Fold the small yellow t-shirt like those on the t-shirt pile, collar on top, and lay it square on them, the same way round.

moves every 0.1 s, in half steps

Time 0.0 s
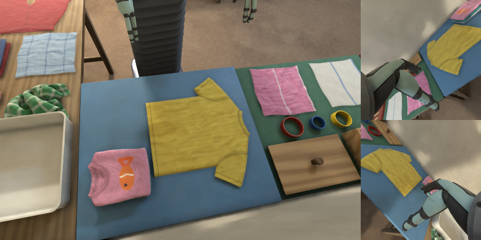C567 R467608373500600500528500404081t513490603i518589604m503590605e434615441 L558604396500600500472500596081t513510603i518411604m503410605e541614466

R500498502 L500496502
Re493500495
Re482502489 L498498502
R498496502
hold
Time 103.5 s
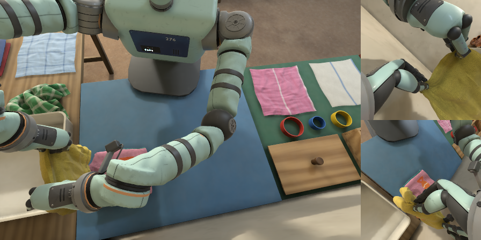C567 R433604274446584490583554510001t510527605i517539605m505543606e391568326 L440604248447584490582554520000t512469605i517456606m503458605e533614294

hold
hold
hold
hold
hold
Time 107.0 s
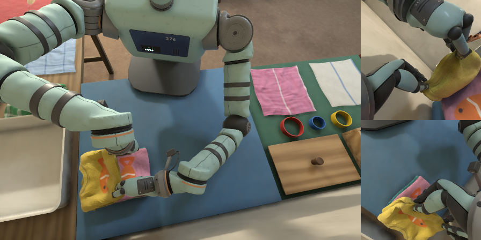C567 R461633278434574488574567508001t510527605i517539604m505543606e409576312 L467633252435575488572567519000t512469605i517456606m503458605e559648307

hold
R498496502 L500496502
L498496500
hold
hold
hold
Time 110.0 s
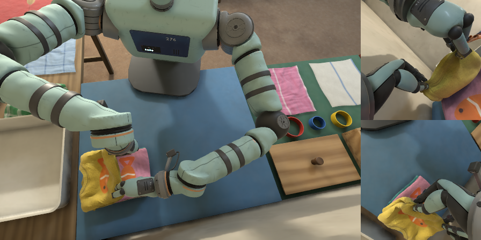C567 R461633278434574488574567508001t510527605i517539604m505543606e409576312 L467633252434575488572567519000t512469605i517456606m503458605e575621298

R520518506500500502500 L520518506
R524522507 L524522507498500502500
R524522505 L524522507
R522520506498500500500 L522520506500500502500
R520520506 L520520506
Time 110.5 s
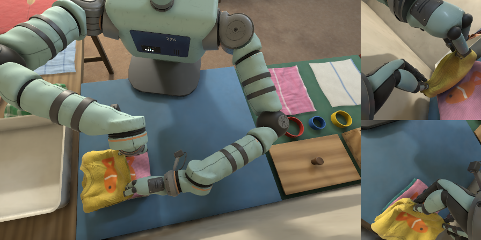C567 R467639279433574488573568508001t510527605i517539604m505543606e414579309 L473640253433574488571568518000t512469605i517456606m503458605e579627302

R518520506 L520518506
R518518506500500502500 L518516506
R518516506 L518516506500500502500
R516514507 L518516506
R515514505 L516514507
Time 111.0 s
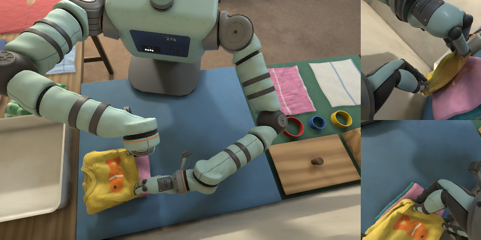C567 R472645280433573488572568508001t510527605i517539604m505543606e419582307 L478645254433573488571568519000t512469605i517456606m503458605e583633306

R515514505498500500500 L513514505498500500500
R513514505 L513512505
R513512505 L513512505
R513510505500500502500 L513510505500500502500
R511510504 L511510504
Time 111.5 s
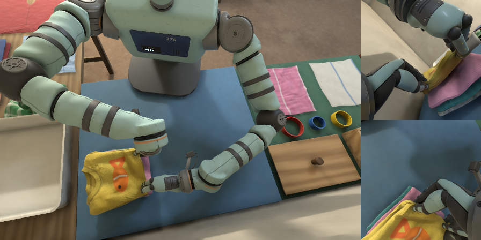C567 R476649281432572488572569508001t510527605i517539604m505543606e423584306 L482649255432572488570569518000t512469605i517456606m503458605e585637309

R507504503 L507506503e500504502
hold
L498496502
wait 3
R498498502
R497498503
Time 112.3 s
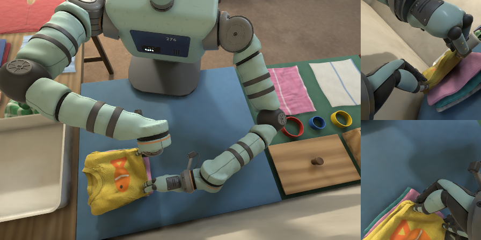C567 R477650281432572488572569508001t510527605i517539604m505543606e424585306 L483650255432572488570569518000t512469605i517456606m503458605e585637310

hold
hold
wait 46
R505498505 L503498505
R510498508 L508498507
R512498508 L508498509
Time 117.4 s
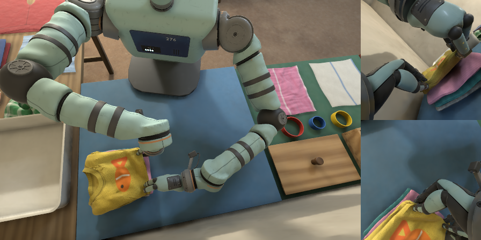C567 R478650282432572488572569508001t510527605i517539604m505543606e425585306 L484651256432572488570569518000t512469605i517456606m503458605e586638310

R510500508 L506498509
R508500509 L506498507
R508500507 L505500505
R508500507 L505502505
R508500507 L505502505
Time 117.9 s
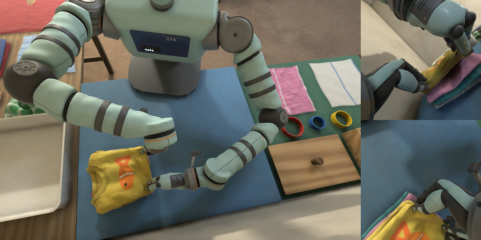C567 R481651283432572488572569508001t510527605i517539604m505543606e427585305 L486651257432572488570569518000t512469605i517456606m503458605e588638312

R505502505 L503500505
R503502503 L501500506
R503502503 L501502504
R503502503 L503502503
R501504504 L501502504
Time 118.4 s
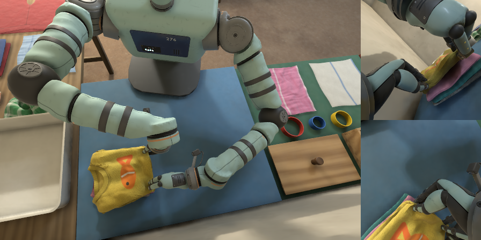C567 R482652283432572488572569508001t510527605i517539604m505543606e428586305 L487653257432572488570569518000t512469605i517456606m503458605e589639313

R501504504 L501504504
hold
hold
hold
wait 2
L497496503
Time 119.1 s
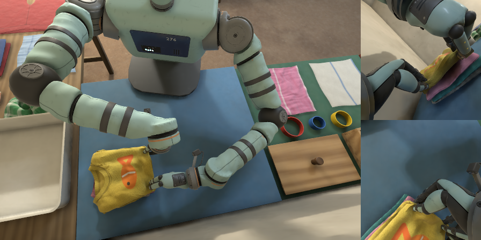C567 R483653284432572488572569508001t510527605i517539604m505543606e429587305 L488654258432572488570569518000t512469605i517456606m503458605e589640313

hold
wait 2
Rt505524491i499489495m499493496 Lt503479491i500513494m501506497
Rt504510496i500505501m499504499 Lt501493496i501500498m500495499
Rt503494499i501518502m499514500 Lt500509499i501486500m500483500
Rt503488499i501522501m499518500 Lt500516500i499483501m500479501
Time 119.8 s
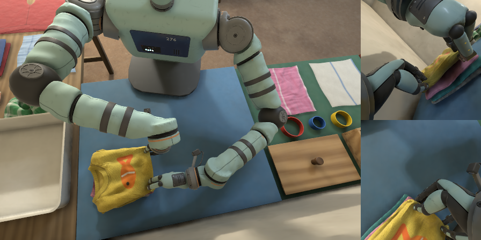C567 R483653284432572488572569508010t511528604i517548607m504551606e429587305 L487653258432572488570569518009t513471604i518450605m503449605e589640313

Rt503484500i500521499m499516499 Lt500519500i499481499m501483500
Rt501490500i500512498 Lt500511500i500490499
Ri500505499m500503499 Lt500504500i500496499m500498499
Rt500499500m500501500
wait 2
R499498504
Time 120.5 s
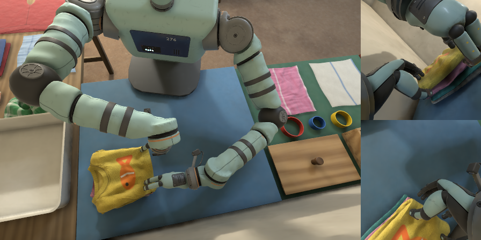C567 R483653284432572488572569508036t513515604i518564605m503564605e429587305 L487653258432572488570569518036t513485604i518437605m503437605e589640313

R501498504
L500498502
hold
R502496502 L503494503
R507492505500500498500 L507492505500500498500
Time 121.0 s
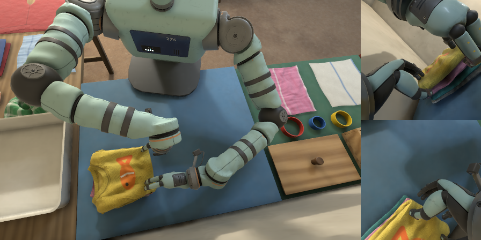C567 R484653284432572488572569508036t513515604i518564605m503564605e429587305 L488653258432572488570569518036t513485605i518437605m503437605e589640313

R511488506499500496500 L513488505499500496500
R518484506501500494500 L518482506501500494500
R520480508501500494500 L520480508503500493500
R522478508500500492500 L522478508502500491500
R520478508502500491500 L522476508500500492500
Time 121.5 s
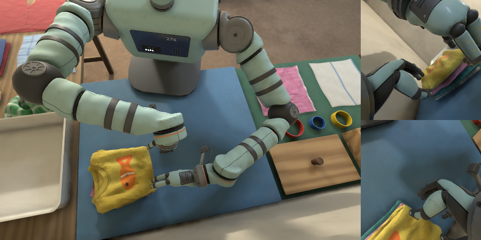C567 R489649285436576488576565508036t513515604i518564605m503564605e431585305 L494649259437576488574564519036t513485605i518437605m503437605e594633313

R516476509502500489500 L520476508500500492500
R515474511501500487500 L518476508502500489500
R515470513503500487500 L519472510503500487500
R513468514503500487500 L521468512503500485500
R514466515503500485500 L521466512503500483500
